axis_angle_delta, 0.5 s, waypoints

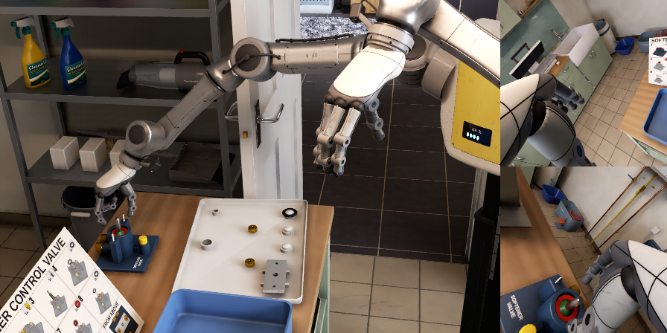R 596 -784 124, 0 -1 -100, 93 -36 0, 36, tips 13 15 134, 17 87 135, 7 47 80, -11 44 71. L 653 5 626, 0 0 -100, -100 0 0, 104, tips 9 10 133, 25 -112 135, 7 -113 135, -11 -113 131. Base. Camera 1355 527 1096, -60 -63 -50, -70 71 -5

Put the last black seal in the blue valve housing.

right position: -8.6 4.5 2.9; rotation: 0.03 -0.08 1.00 4.2; thumb: 0.0 -0.1 0.0; index: 0.0 0.0 0.0; middle: 0.0 0.0 0.0; ring: 0.0 0.0 0.0
left position: -0.1 0.0 0.0
base: 0.0 0.0 0.0
